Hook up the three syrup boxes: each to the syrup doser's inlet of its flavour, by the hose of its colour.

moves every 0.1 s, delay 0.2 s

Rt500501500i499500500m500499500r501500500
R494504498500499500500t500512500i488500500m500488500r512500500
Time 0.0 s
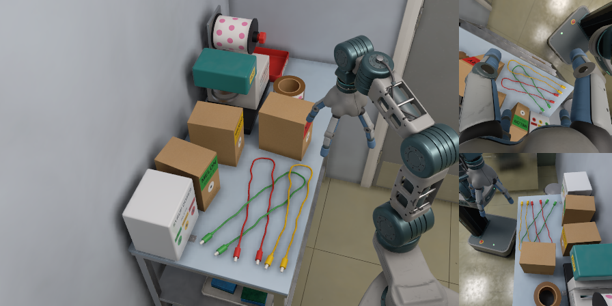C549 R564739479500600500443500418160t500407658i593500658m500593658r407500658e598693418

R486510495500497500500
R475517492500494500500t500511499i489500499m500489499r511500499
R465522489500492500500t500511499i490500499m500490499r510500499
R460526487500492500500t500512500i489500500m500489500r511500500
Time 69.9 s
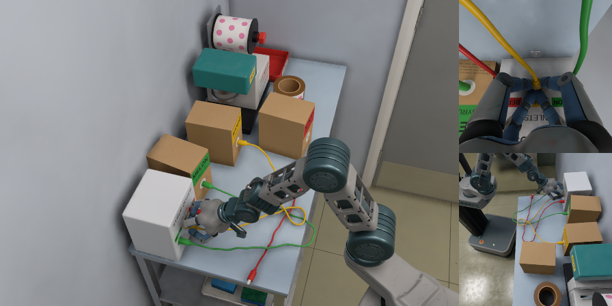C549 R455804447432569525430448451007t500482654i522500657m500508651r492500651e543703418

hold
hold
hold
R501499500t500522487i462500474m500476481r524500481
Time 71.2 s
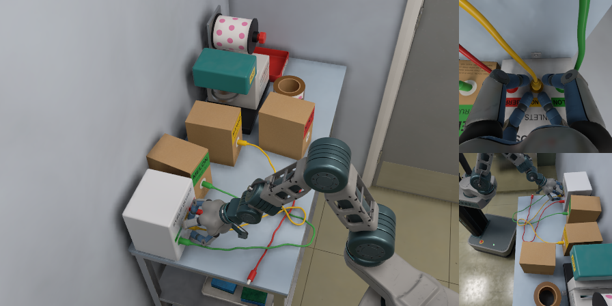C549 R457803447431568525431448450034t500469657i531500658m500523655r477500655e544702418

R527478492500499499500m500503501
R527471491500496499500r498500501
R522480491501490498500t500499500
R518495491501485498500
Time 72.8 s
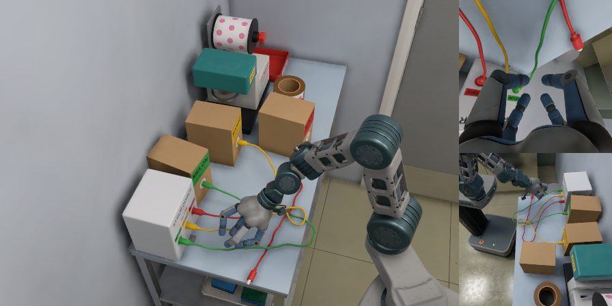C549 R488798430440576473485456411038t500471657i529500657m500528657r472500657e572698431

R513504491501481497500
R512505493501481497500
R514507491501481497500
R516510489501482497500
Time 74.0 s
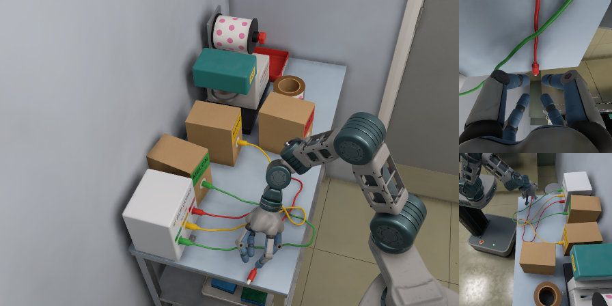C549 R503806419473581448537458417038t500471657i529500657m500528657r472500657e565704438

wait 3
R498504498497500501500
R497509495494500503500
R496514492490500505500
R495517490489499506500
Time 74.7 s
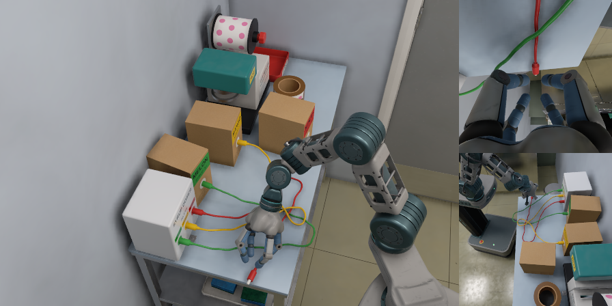C549 R502807418472579446537456418038t500471657i529500657m500528657r472500657e563706440

R496517493491499505500
R498517495494500503500
R499516497497501502500
R499515499t500504500i495500500m500496500r505500500
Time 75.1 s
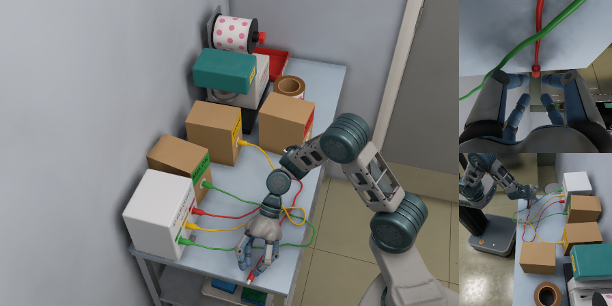C549 R500814415468569435541449425038t500471657i529500657m500528657r472500657e557714448

R500510500500500500500
R501505500t500504500i495500500m500496500
R501502500t500503499i495500498m500496498r505500498
R500502500t500514494i479500490m500479490r521500490
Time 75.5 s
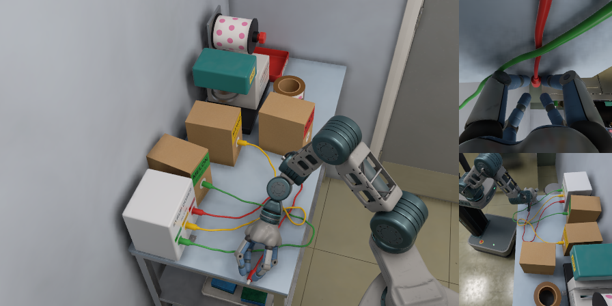C549 R500819414466567434542448426032t500474657i525500657m500525657r476500657e555717450

R500502500t500525486i462500475m500463476r537500475
R500502500t500532479i455500463m500459467r541500466
Ri456500464m500469474r531500474
hold
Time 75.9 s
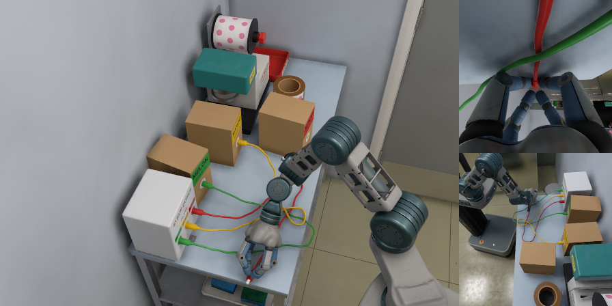C549 R500820414467567434542448425011t500479655i520500656m500509650r492500650e554718450

hold
R501488501499502500500
R502475502499503500500
R504461504500505500500t500528482i459500467m500472477r527500477
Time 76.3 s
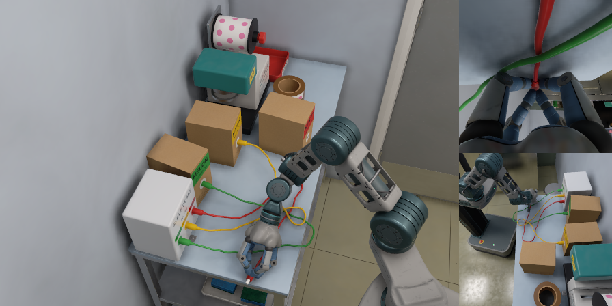C549 R500817415465567434540448425011t500479655i520500655m500509650r492500650e555717450

R505453507500506500500t500523487i465500475m500478484r522500484
R509451513500507500500t500518490i471500482m500485490r515500490
R513455518500508500500t500518491i472500483m500485491
R516464520500512499500t500522488i467500478m500480486r519500486
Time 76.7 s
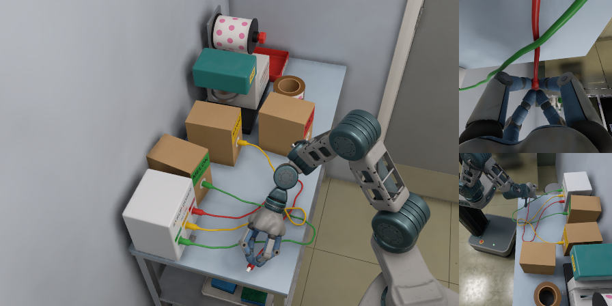C549 R502800418460567438534448422012t500479655i520500656m500509650r492500650e568705444

R517471522499515499500t500525486i463500474m500476482r524500482
R521475526499518499500t500528483i459500469m500472478r527500478
R525477532500519500500t500530480i456500464m500469473r530500473
R528478535500519500500
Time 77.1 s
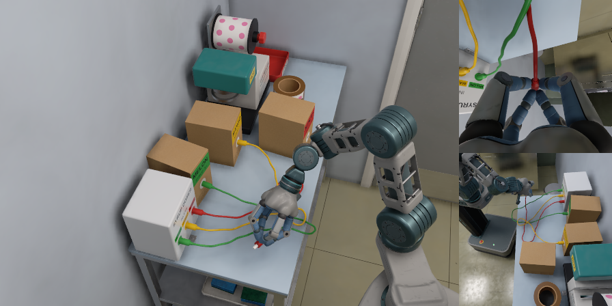C549 R510787427449568447516447416011t500479655i520500656m500509651r492500650e585698437

R529479537500518499500
R529482539500518499500
R529486541500518499500t500527483i460500469m500473478r526500478
R529490543500518499500t500527484i461500470m500474479r526500479
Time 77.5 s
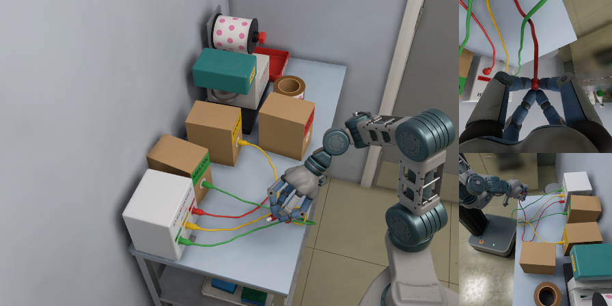C549 R524777445435568466489448415011t500479655i519500655m500509650r492500650e601695430

R528494545500517499500i460500469m500473478r526500478
R528499545501516499500t500530481i457500465m500469474r530500474
R528502545501516499500
R527505545500515500500t500528483i459500468m500472477r528500477
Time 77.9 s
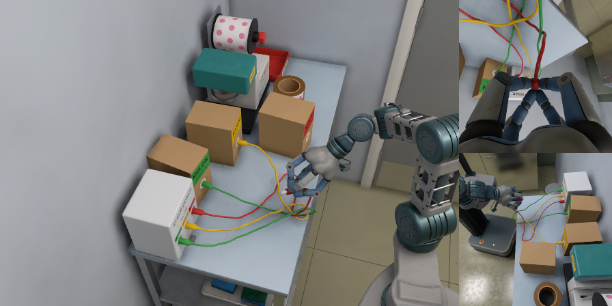C549 R535775462430569481471448420011t500479655i520500656m500509650r492500650e610694428

R526508546500515500500t500529482i458500467m500471476r528500476
R525511546501514499500t500528483i459500468m500472477
R525512545501513499500t500524486i465500475m500478483r522500483
R524514545500513499500t500518491i472500483m500484490r515500490
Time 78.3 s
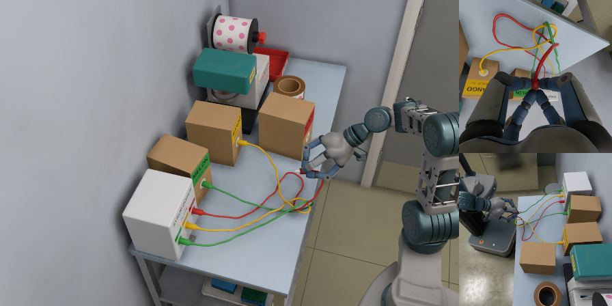C549 R548779484428569498452449429011t500479655i520500656m500509650r492500650e614695433

R524515546500513499500t500515494i477500487m500489494r510500494
R524515545501513499500t500515493m500489493
R523515544501513499500t500519490i472500483m500484489r516500489
R523515545501513499500t500523487i467500479m500479485r520500485
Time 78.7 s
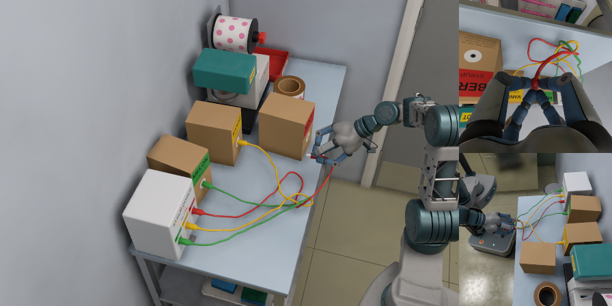C549 R557784501429570510441449438013t500478656i520500656m500510651r491500651e617699443

R522516545501513500500t500526485i463500474m500475481r524500481
R519518542501512500500t500529482i460500469m500472477r527500477
R514520537500510499500t500531480i457500465m500469473r530500473
R503525531500506499500
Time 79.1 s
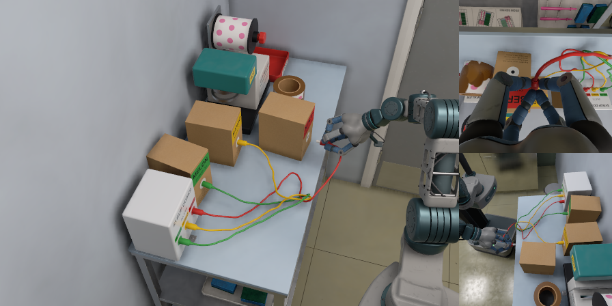C549 R568792522433570524429449451012t500478656i519500655m500509651r492500650e620704453

R492528524
R487524517
R485514510
R491506504t500529481i460500468m500471476r527500476
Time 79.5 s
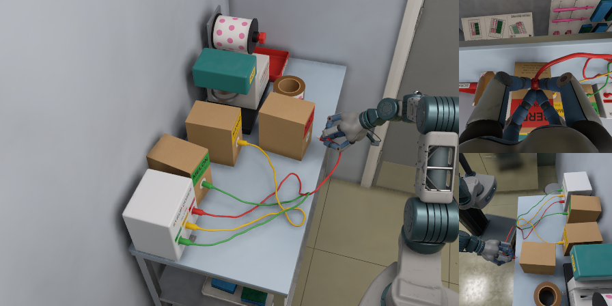C549 R566802531434570526428449453012t500478656i519500655m500509651r493500650e618712463

Rt500524486i466500476m500477483r522500483
Rt500519490i473499483m500484489r515500490
Rt500516492i478499487m500489493r510500493
Rt500521489i471499482m500482488r517500488
Rt500525486i466499477m500477483r522500483
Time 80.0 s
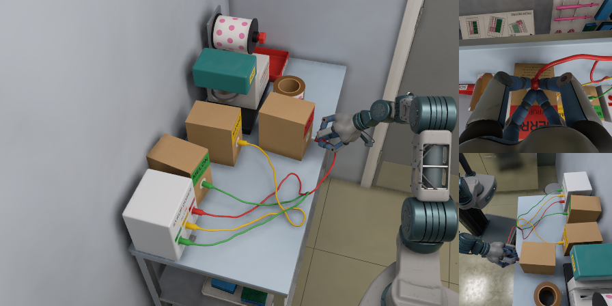C549 R563804532434570526427450453013t500478656i520500656m500510651r492500651e616713464

Rt500527483i462499472m500474479r526500479
Rt500530481i459499468m500470475r529500476
Rt500531479i457499465m500469472r530500473
Rt500531480i457499465m500469473
hold
R499500500
R496500502500499498500
R493499503499499496500
R490499504499499497500
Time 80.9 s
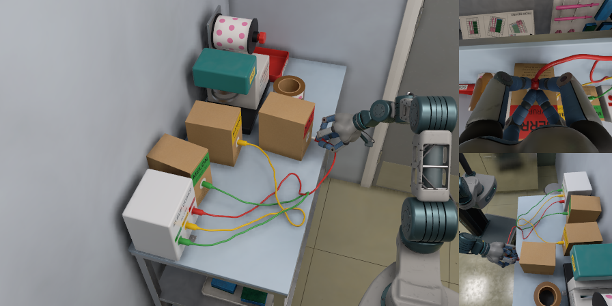C549 R563804532434571526427450453012t500478655i519500655m500509651r493500650e616713465

R490500504
R491501504
R492500504
R493499503t500528482i461499470m500472477r526500478
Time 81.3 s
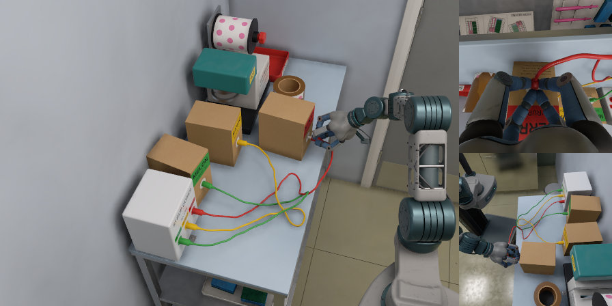C549 R559804534436573525426452453012t500478655i519500655m500509651r493500650e612713465

Rt500531480i458499465m500469473r529500474
R494500502i457499465
Ri457499465
Ri458499465
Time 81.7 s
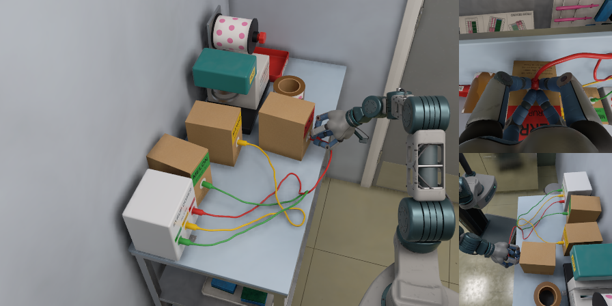C549 R559804534437574525426452453012t500479655i519500655m500509651r493500650e612713466

Ri458499465
Ri458499466
Ri458499466
Ri458499466
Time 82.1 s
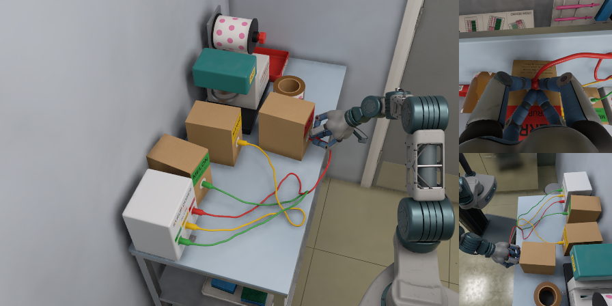C549 R558804534437573525426452453012t500479655i519500655m500509651r493500650e612714466

Ri458499466
Ri458499466
R495500502i458499466
R488500505i458499466
R481500508i458498466
R481500507i457500465
hold
R488500502
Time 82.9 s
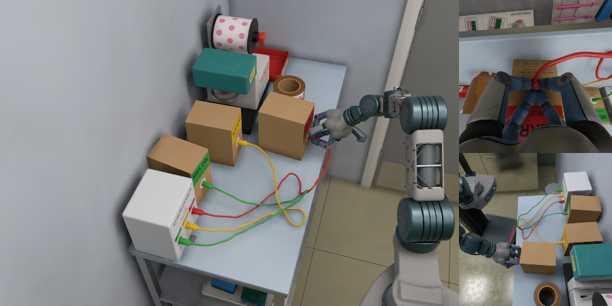C549 R557804536437574524425452454011t500479655i519500655m500509651r493500650e610714467

R493500500
R495500499
R497500499
R497500499
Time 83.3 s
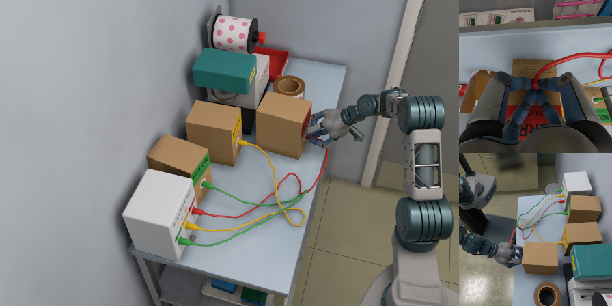C549 R555804536437574525426452454012t500478655i519500655m500509651r493500650e610714467

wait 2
R499500499
R500500498
hold
R500500498
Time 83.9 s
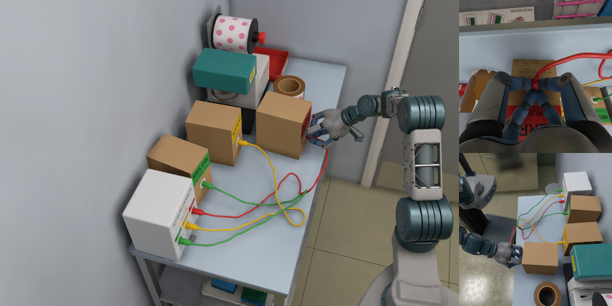C549 R556804536437573525426452453012t500478655i519500655m500509651r493500650e610714466

hold
hold
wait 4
R485500505
R473500510
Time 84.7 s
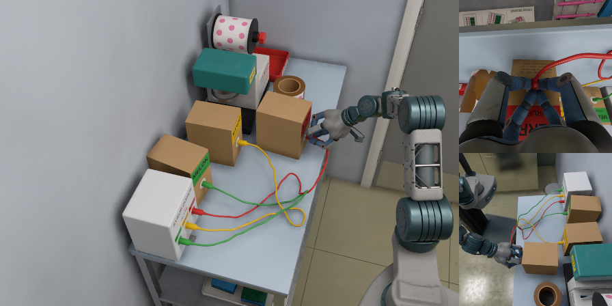C549 R556804536436573525426452453012t500478655i519500655m500509651r493500650e610714466

R472499510
R478501506
R486500501
R491500500
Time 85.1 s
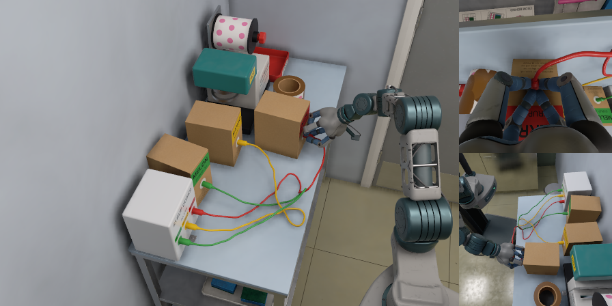C549 R552804538437574525425452454012t500478655i519500655m500509651r493500650e607716468

R493499499
R495499499
R496500499
R497500500
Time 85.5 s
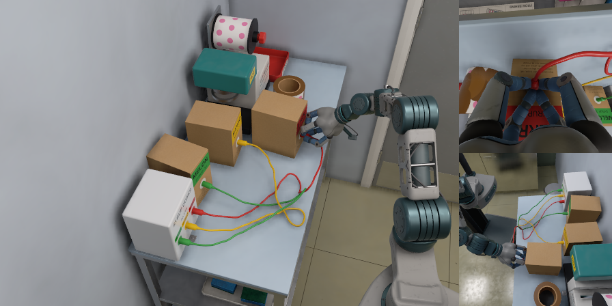C549 R551804538437574525426452453012t500478655i519500655m500509651r493500650e606716468

hold
hold
R499500500
R501500499
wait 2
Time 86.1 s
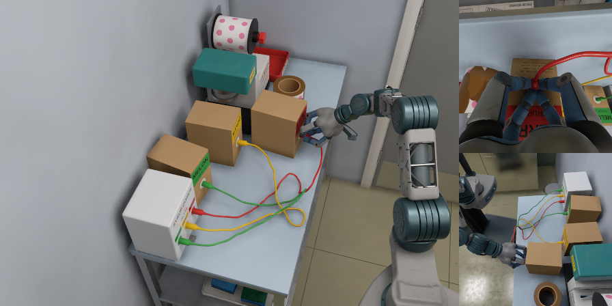C549 R550804538436573525426452453012t500478655i519500655m500509651r493500650e607716468

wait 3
Rt500517491i476500485m500483488r516500488
R499500500t500499500i499500500m500499500r499500500
Rt500498500i502500500m500502500r498500500
R500500500t500497500i504500500m500504500r497500500
R501501500t500495500i507500500m500509501r490500502
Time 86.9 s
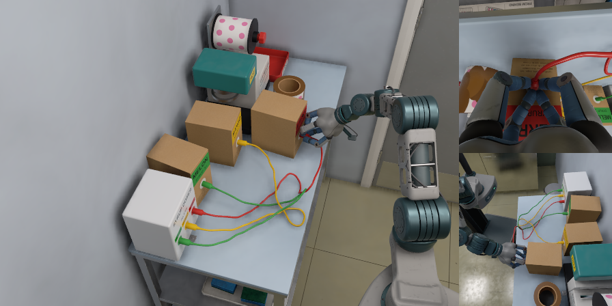C549 R550803538436573525426452453017t500475656i521500656m500512652r490500651e607716468

R503501499t500493501i509500501m500512504r486500504
R504500499t500493501i508500501m500513504r485500504
R505498498t500497501i503500501m500510504r487500505
R512495495t500504499i493500498m500500501r498500501
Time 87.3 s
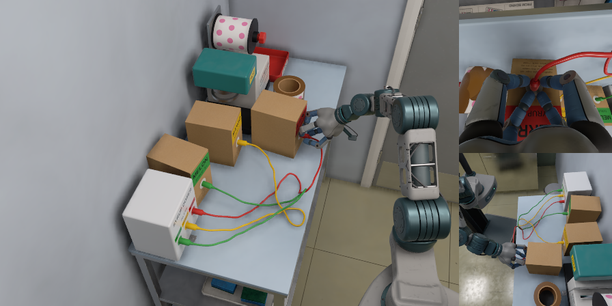C549 R552804538436573525426452453034t500468657i529500657m500522654r480500653e607715468

R520490491t500509497i486500495m500491497r507500498
R526477489t500498500i499500499m500501500r498500500e520486484
R526465489t500477503i524500503m500525503r475500504e520482478
R528460488499501497500t500465503i541500504m500542504r459500504e516479473
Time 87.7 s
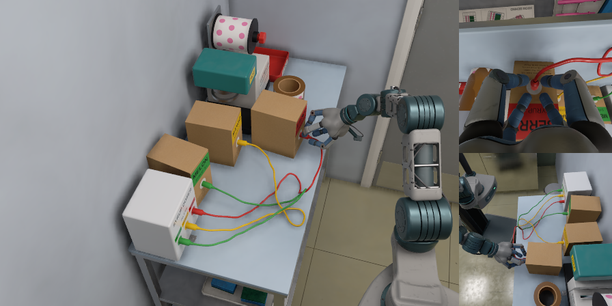C549 R557801535436573525426452453028t500473655i522500654m500521654r479500654e612711463

R530461487497502494500t500471500i535500501m500536501r464500501
R530463487497503493500i521500499
R529467488497503494500i509500499m500509499
R522475490498502496500
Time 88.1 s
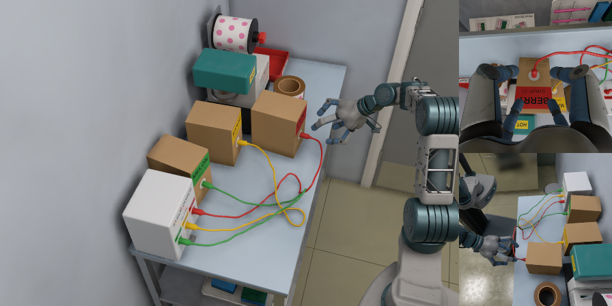C549 R571783529442578525422456456104t500437657i561500658m500561658r439500658e618703451

R515483494499501497500r499500500
R507491497499500498500
R502497499499500499500
hold
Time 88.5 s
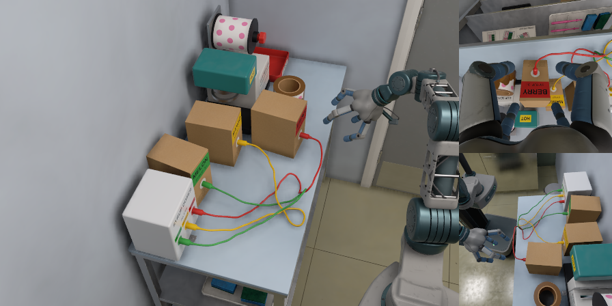C549 R578775525446581525419459459109t500436657i564500657m500564658r436500657e619700445

hold
hold
hold
hold
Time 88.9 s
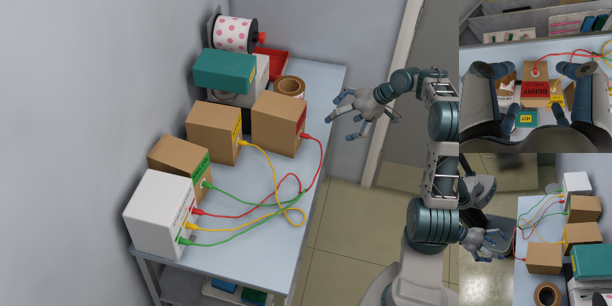C549 R578775525447581525419459459109t500436657i564500657m500564658r436500657e619700445

hold
hold
hold
hold
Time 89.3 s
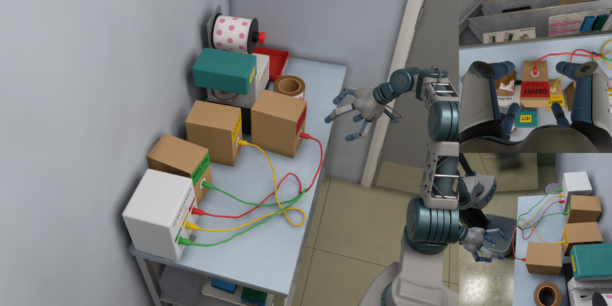C549 R578775525447581525419459459109t500436657i564500657m500564658r436500657e619700445

hold
hold
hold
hold
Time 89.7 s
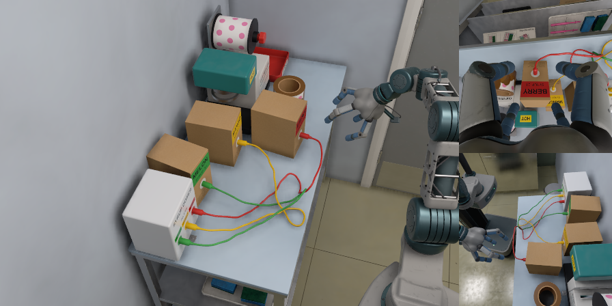C549 R578775525447581525419459459109t500436657i564500657m500564658r436500657e619700446

done
